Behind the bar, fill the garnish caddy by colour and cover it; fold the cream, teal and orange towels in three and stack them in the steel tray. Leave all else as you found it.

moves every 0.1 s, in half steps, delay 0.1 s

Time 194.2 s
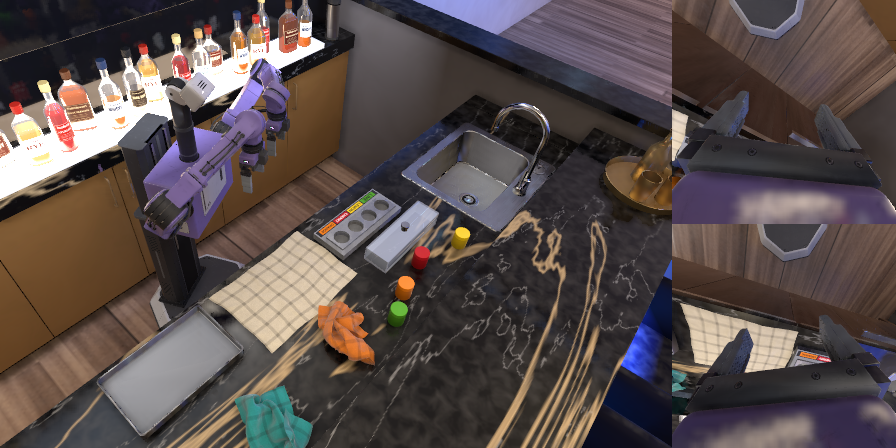C547 R459757534500600500524500597094e407737478 L471777604500600500524500597094e451747682

hold
R500496500 L500496500
R500488500e500488500 L500488500e500488500
R500476500e500476500 L500476500e500476500
R500462500e501462498 L500462500e500462500
R498450499e500452500 L500450500e500452500
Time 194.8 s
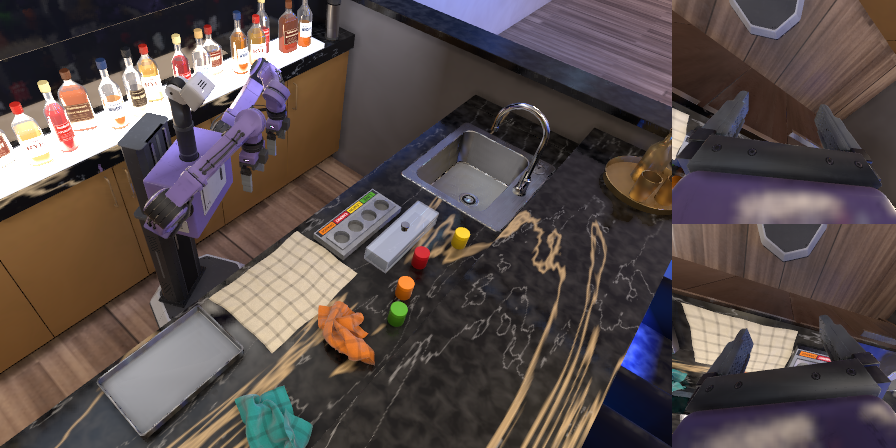C547 R459754534500600500524500597094e406734478 L471775604500600500524500597094e450744682

R500438500e496442505 L500438500e498444499
R500434500e493438506 L500434500e497440497
R500436500e494438504 L498436499e498440499
R500438500e495440502 L497438501e498440499
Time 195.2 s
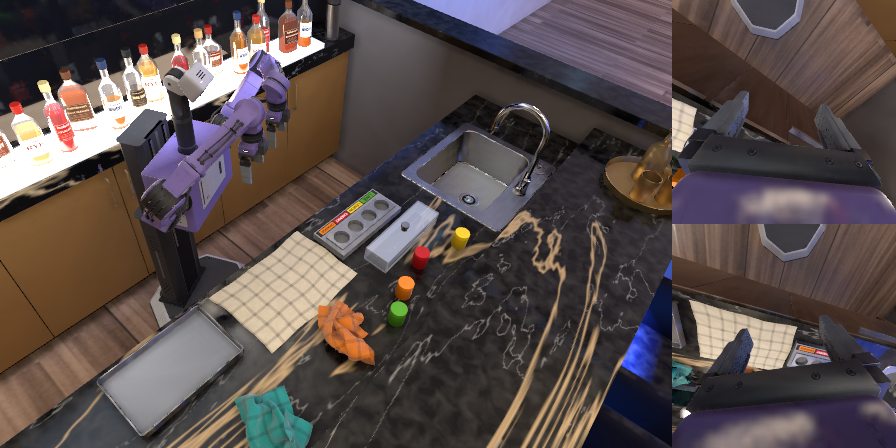C547 R459746534500600500524500597094e406727479 L471766604500600500524500597094e450737681

R500440500e498442499 L500442500e500442500
R500442500e500442500 L500442500e500442500
R500440500e500442500 L500440500e500442500
R500440500e500442500 L500440500e498442499
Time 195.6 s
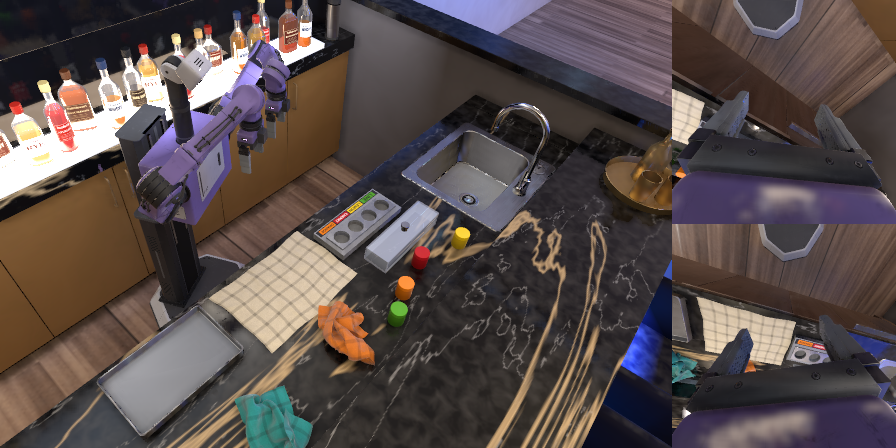C547 R459734534500600500524500597094e406714479 L471754604500600500524500597094e450724681

R500442500e500442500 L500442500e500442500
R498440499e500442500 L500442500e498442499
R500440500e498442499 L500440500e500442500
R500440500e498442499 L500440500e498442499
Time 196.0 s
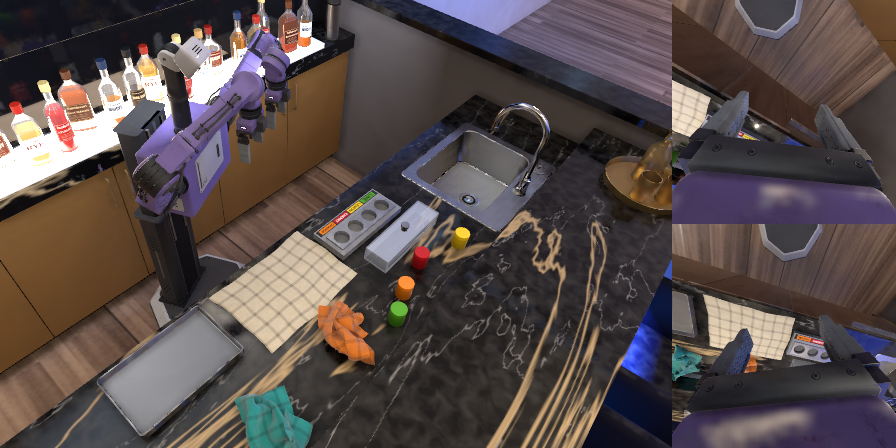C547 R459726534500600500524500597094e406706479 L471746604500600500524500597094e450717681

R500440500e500442500 L500440500e500442500
R500442500e501444498 L500444500e500442500
R500442500e501444498 L500444500e500442500
R500448500e504448495 L500448500e501444503
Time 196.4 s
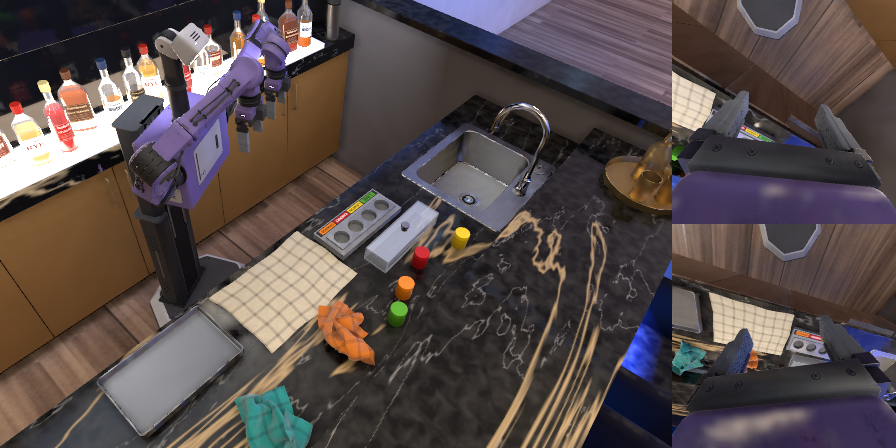C547 R459714534500600500524500597094e406694479 L471734604500600500524500597094e450704681

R500456500e506452492 L500456500e503450503
R500468500e505466494 L500468500e503462503
L500482500
hold
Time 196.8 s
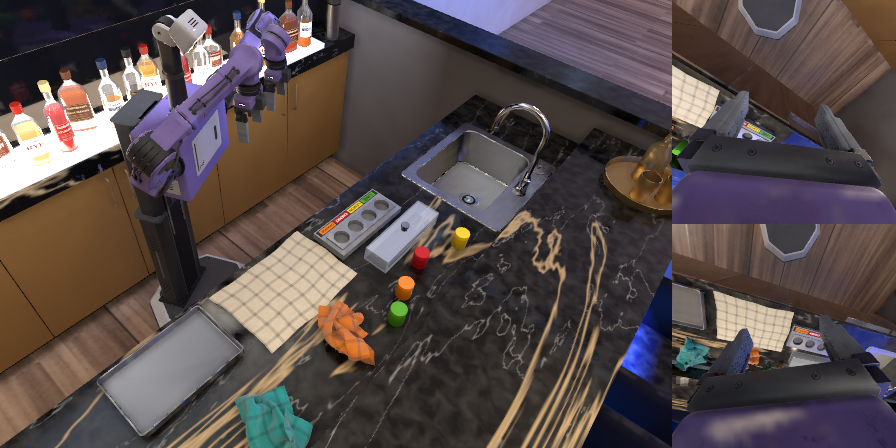C547 R459708534500600500524500597094e407688478 L471728604500600500524500597094e451698682

hold
hold
B500500496
B500500488
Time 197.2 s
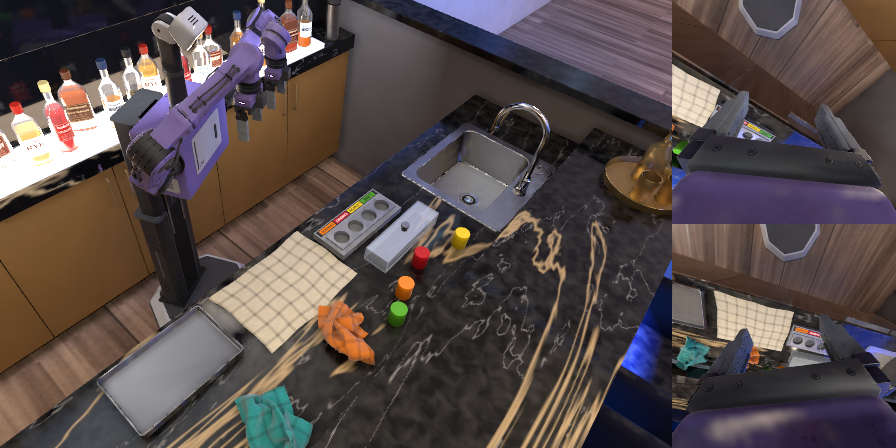C547 R459707534500600500524500597094e407687478 L471727604500600500524500597094e451697682

B500500477
R499500497 B500500466
R498500495 L500498496 B500500456
B500500447
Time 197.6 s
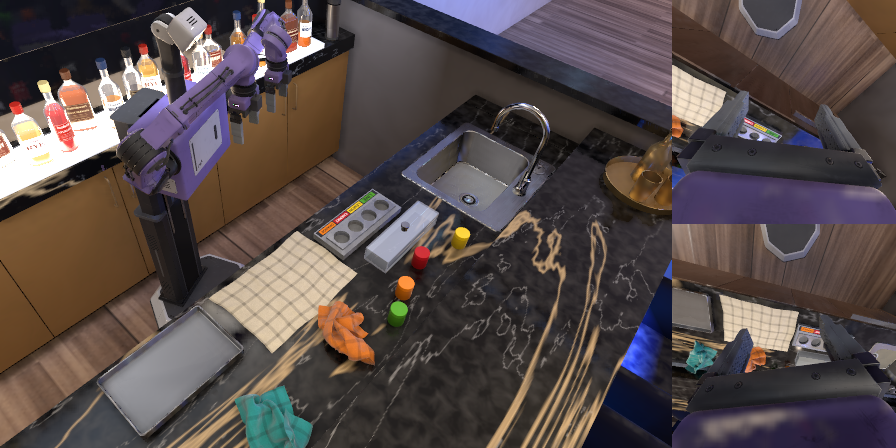C547 R455707529500600500531500595094e401687477 L472727598500600500531500595094e456697678

B500500439
B500500432
L498500499 B500500426
B500500421
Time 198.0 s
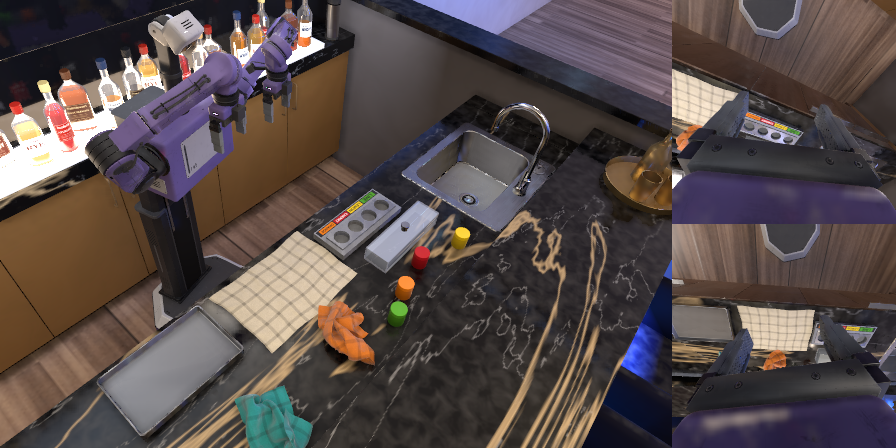C547 R443707516500600500549500587094e378687476 L473727580500600500549500587094e474697660

R498498499 B500500416
B500500413
B500500411
B500500411
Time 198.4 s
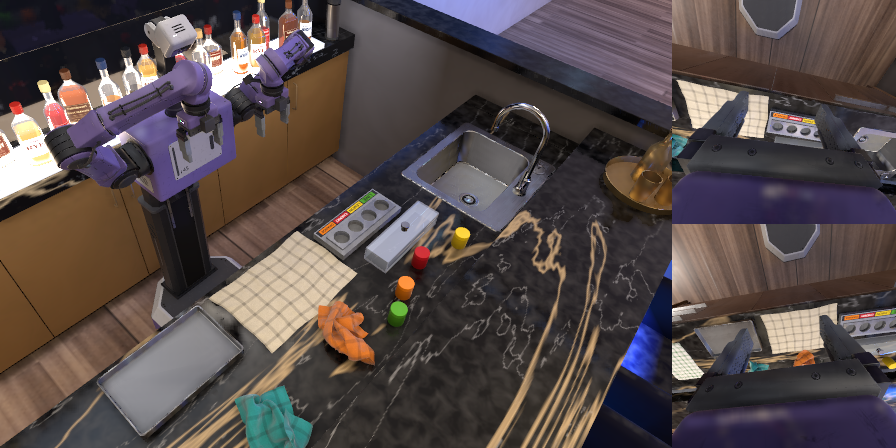C547 R428707505500600500566500575094e359687478 L471727562500600500566500575094e486697643

B500500411
B500500414
B500500417
B500500422
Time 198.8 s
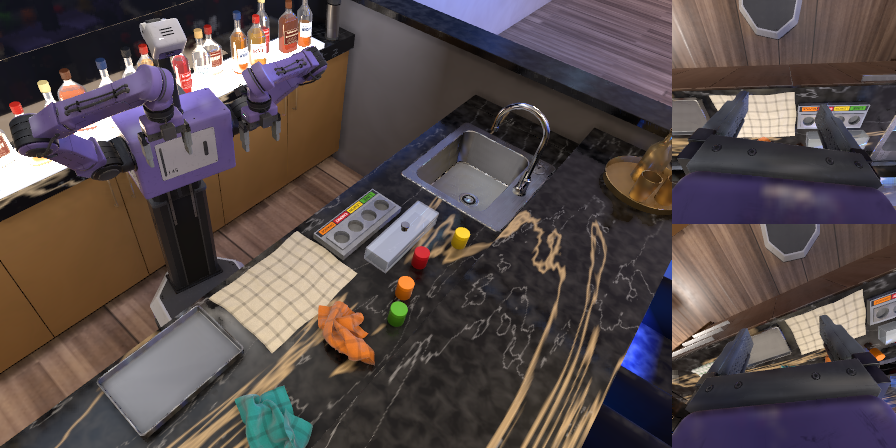C547 R405707496500600500584500555094e329687490 L462727539500600500584500555094e500697610

B500500427
B500500433
B500500441
B500500449
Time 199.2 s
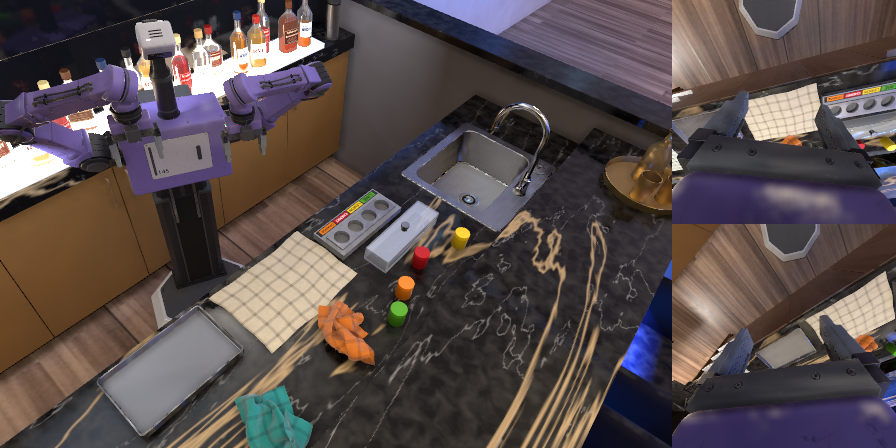C547 R390707493500600500592500540094e316687499 L453727526500600500592500540094e502697592

R502500501 B500500459
B500500469
B500500479
L504500502 B500500489
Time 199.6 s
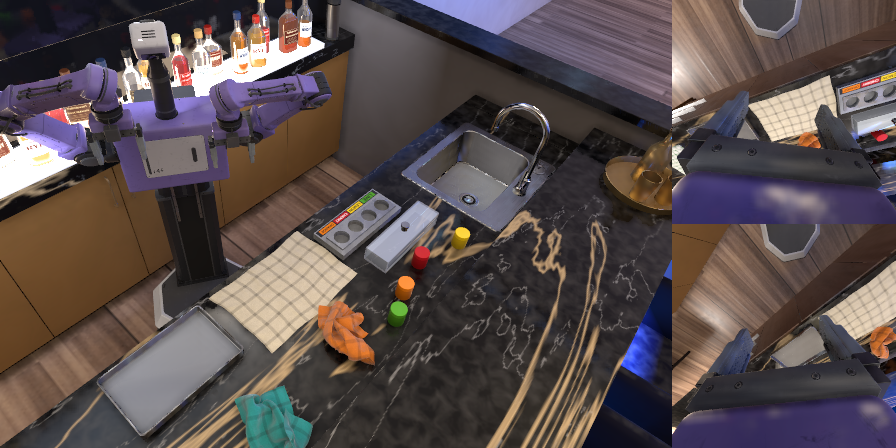C547 R380707493500600500596500530094e307687508 L447727519500600500596500530094e503697577

R504500502 B503500501
B508500516
B517500532
B525501547
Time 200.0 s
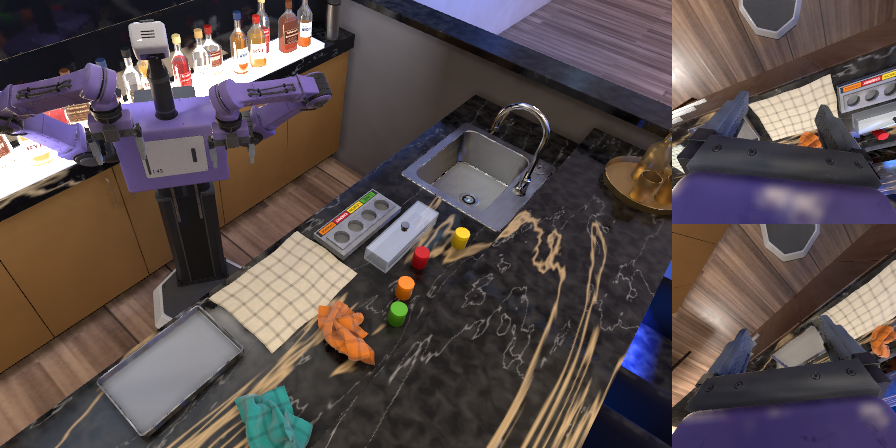C547 R382707492500600500595500531094e307687507 L448727519500600500595500531094e503697576

R506502492e501494507 L506502496 B532502560
R508502493e500492509 B537502570
Re500492509 B541503575
B543503579
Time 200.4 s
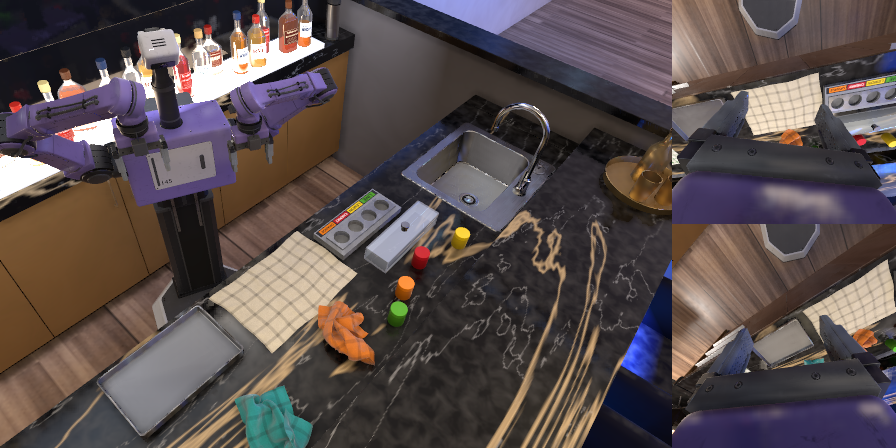C547 R402707480500600500589500546094e323687486 L463727518500600500589500546094e507697584

B543503581
B542503577
B540503573
B535502565
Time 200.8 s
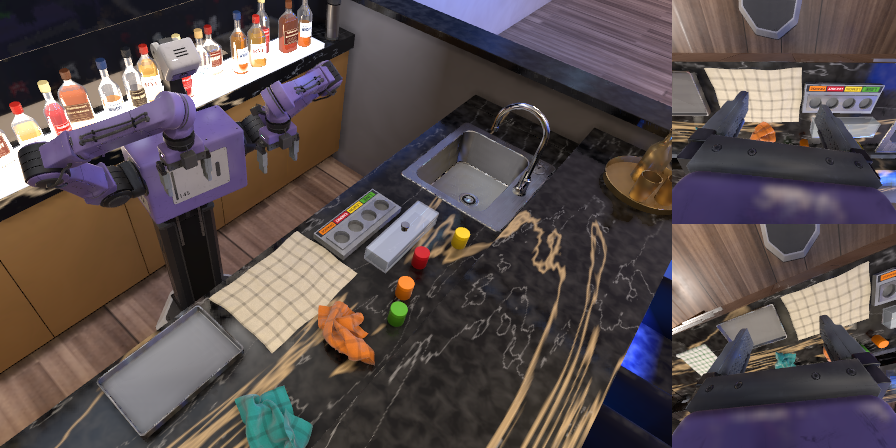C547 R431707471500600500576500565094e352686460 L482727521500600500576500564094e510697595

B529502553
B522501539
B514501525
R493498501 L494498499 B506501510
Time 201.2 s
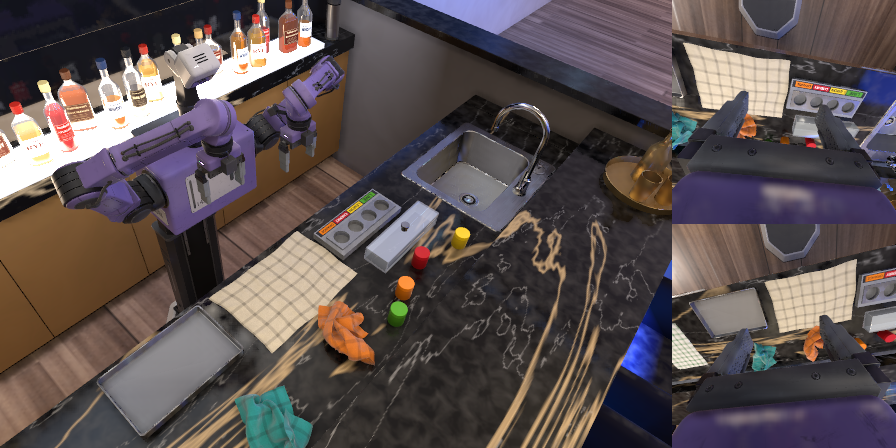C547 R452707469500600500566500575094e378686444 L494727526500600500566500575094e512697604

R492498499e504508491
hold
hold
hold
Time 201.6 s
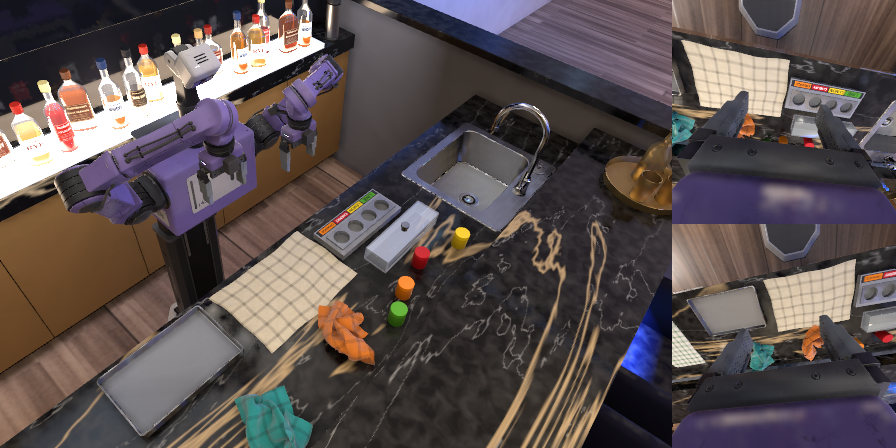C547 R451707469500600500566500575094e379687443 L493727526500600500566500575094e512697604

hold
hold
hold
R497500501
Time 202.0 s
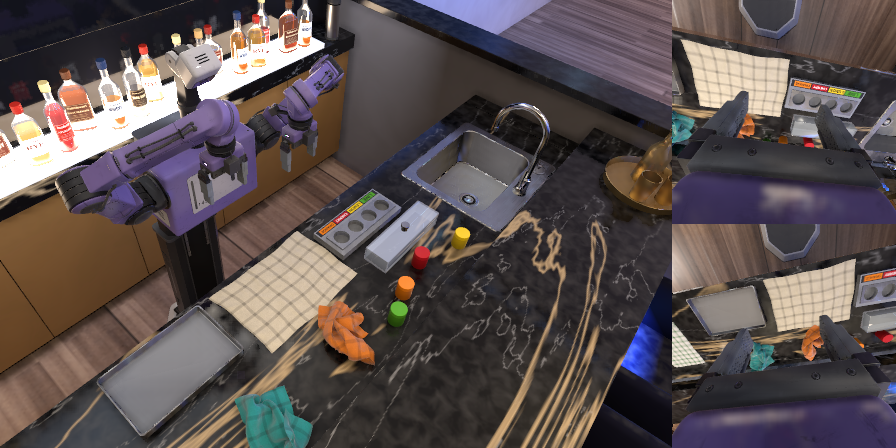C547 R451707468500600500566500575094e379687443 L494727526500600500566500575094e511697604

hold
hold
L502500501500498500500 B500500500
L504502502500492500500e507508499
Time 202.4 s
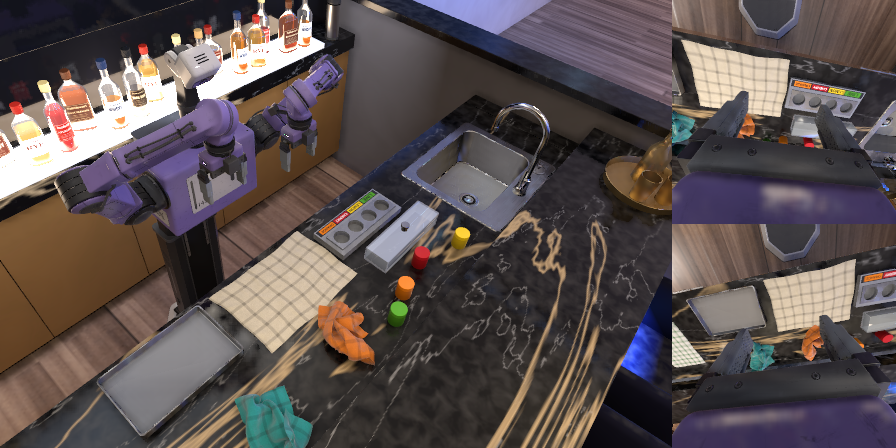C547 R451707469500600500566500575094e380687443 L494727526500600500566500575094e511697604

L505502504499482497500e513514499
L508504506499472497500
L512506508497462497500
L516508507497458497500
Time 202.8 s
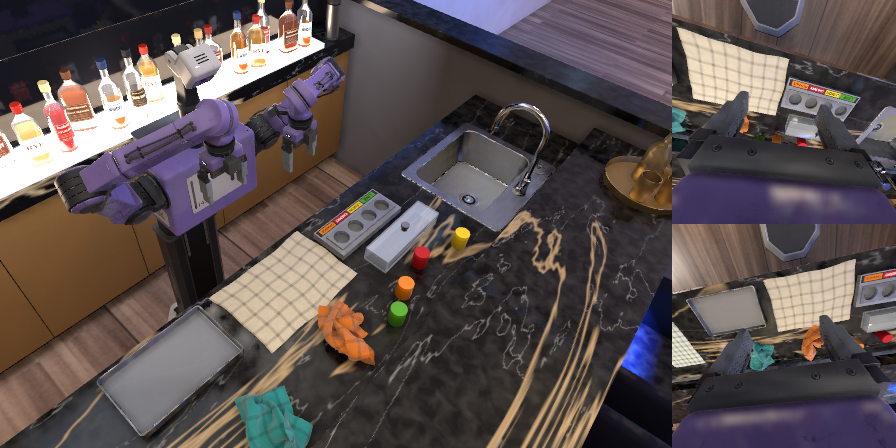C547 R451707469500600500566500575094e379687443 L495727526501600500558500582094e513699604

L518508508497454497500
L517508510497454497500
L517508510497454497500
L518510508497454497500
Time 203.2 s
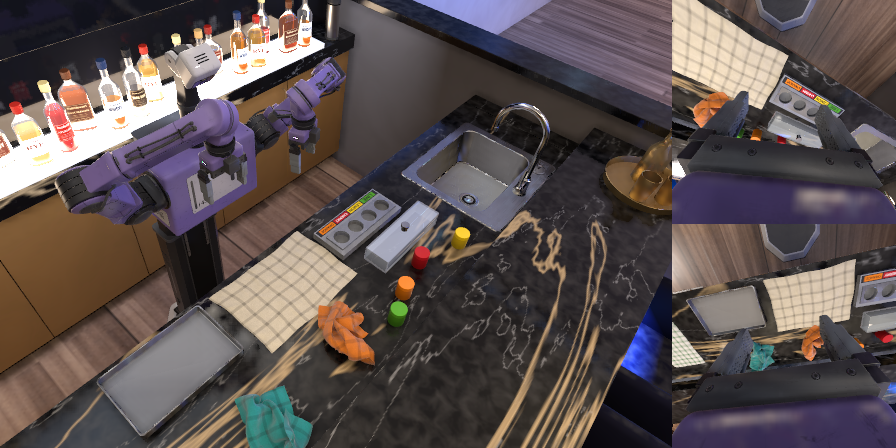C547 R451707469500600500566500575094e379687443 L498729528503600498534500594094e513701606

L518508508495456496500
L518510508495456496500
L518508508495456496500
L518510508495454496500
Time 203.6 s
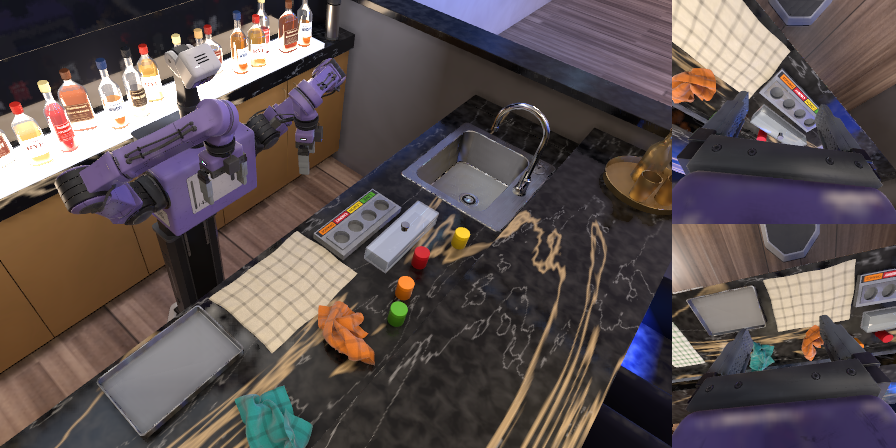C547 R451707469500600500566500575094e379687443 L501731529506600497505503600094e514703609

L518510508495454496500
L521510507495454496500
L521508507495456498500
L521508507493456497500
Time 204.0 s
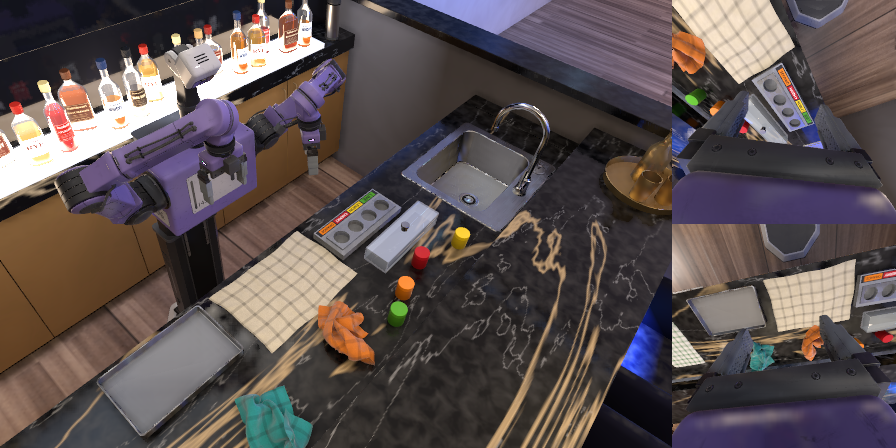C547 R451707469500600500566500575094e379687443 L504732530509600497482505598094e514704610

L520510509493456497500
L520510509493454497500
L522510510493454497500
L523510508493454497500
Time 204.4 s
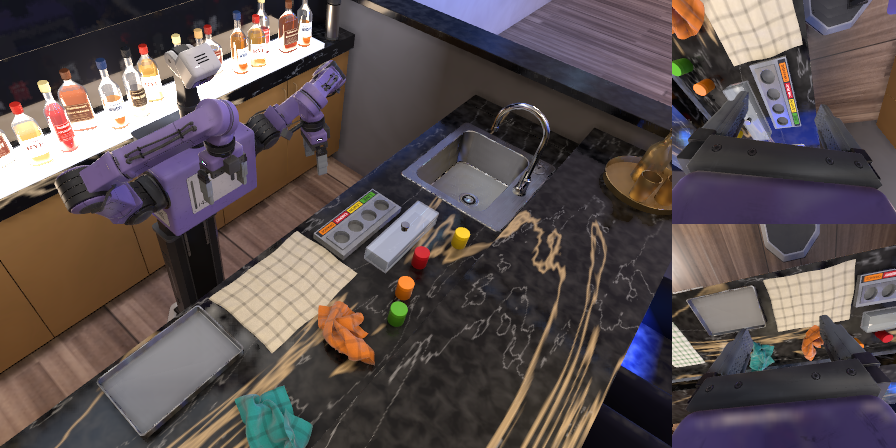C547 R451707469500600500566500575094e379687443 L508734532512599495454510588094e515707613

L523510508493456497500
L523512508493456497500
L523512508491456496500
L523512508491456496500
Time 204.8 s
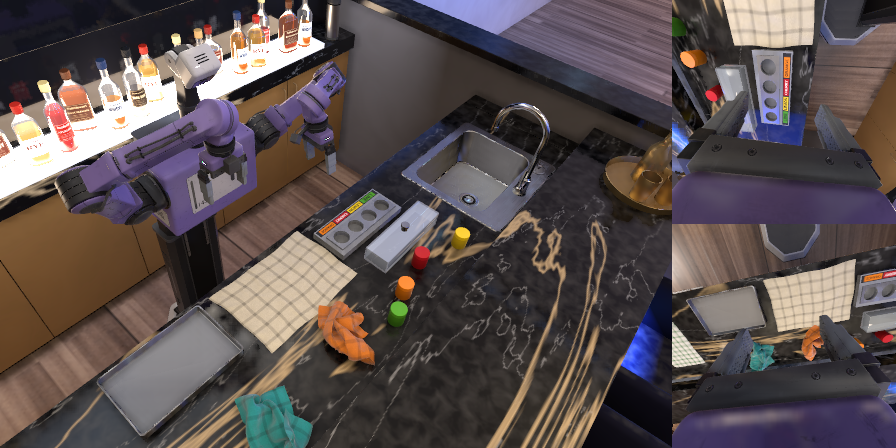C547 R451707469500600500566500575094e379687443 L511736533515599494436514575094e515709614

L524510506490456498500
L523510508490456498500
L522510505490458498500
L515508505493470497500
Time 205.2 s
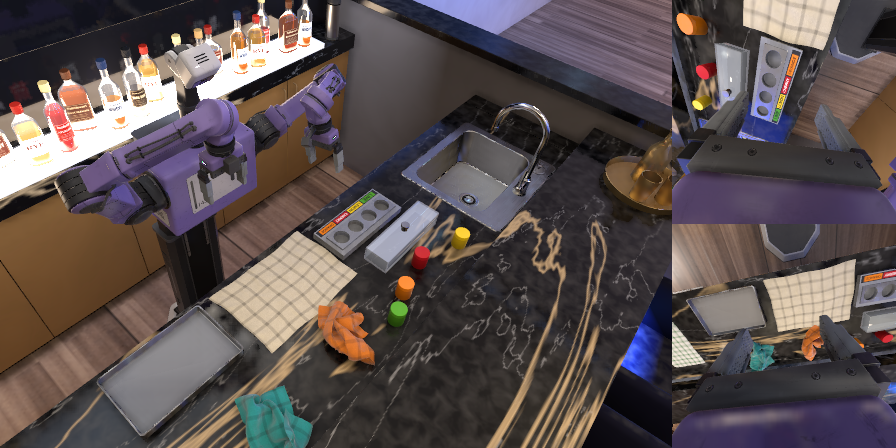C547 R451707469500600500566500575094e379687443 L515737535518598493419519555094e515712616

hold
hold
hold
L507502503496486500500
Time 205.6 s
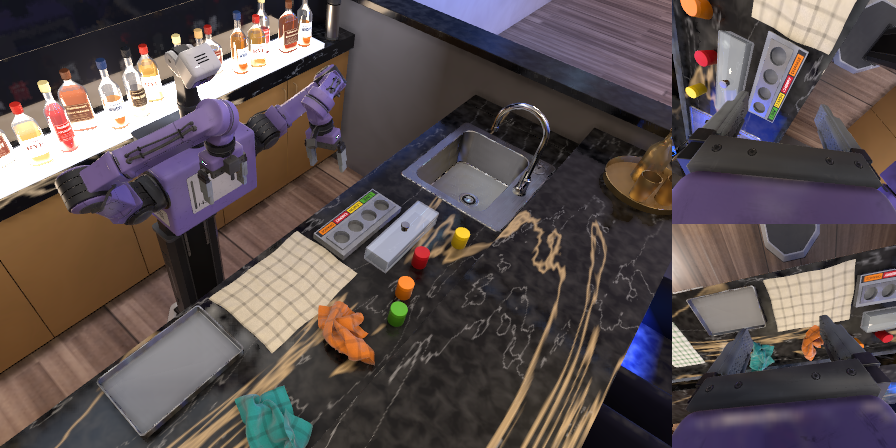C547 R451707469500600500566500575094e379687443 L517738535520598492414521546094e515713618

L515506505492472499500
L523510508489458500500
L525512507487456499500
L527512508487456499500
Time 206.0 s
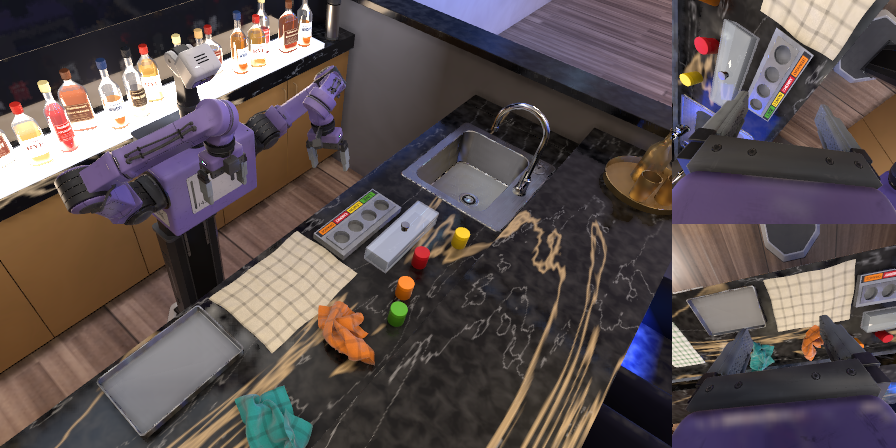C547 R451707469500600500566500575094e379687443 L519739536522597492408523531094e516715619

L528512506488456497500
L527512508488456497500
L525514507486456498500
L528514506486456498500
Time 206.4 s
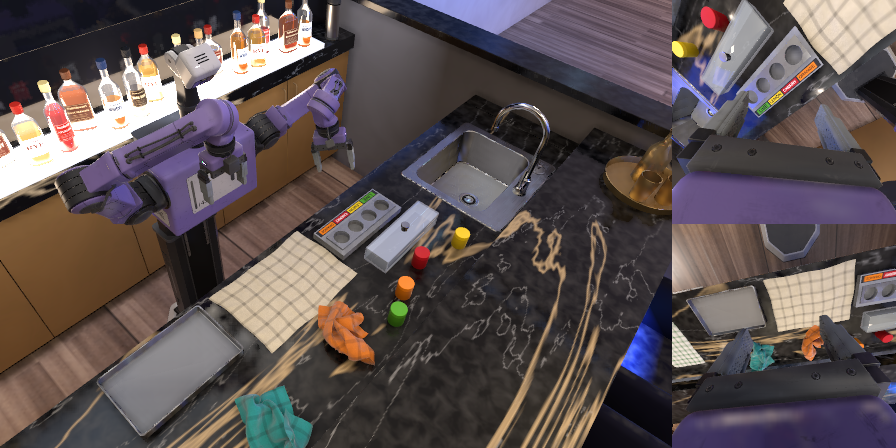C547 R451707469500600500566500575094e379687443 L524741537525596491404526505094e516718620

L528514506484458497500
L530512507486458498500
L530512507484458497500
L530512507485456500500
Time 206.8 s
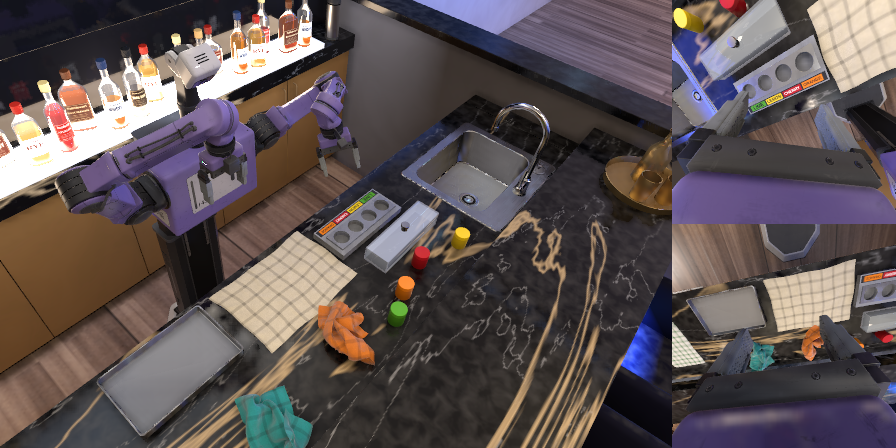C547 R451707469500600500566500575094e379687443 L529744538529595489406526479094e516721622

L531514505483456499500
L531514505483458499500
L531514505483458499500
L531514505483458499500
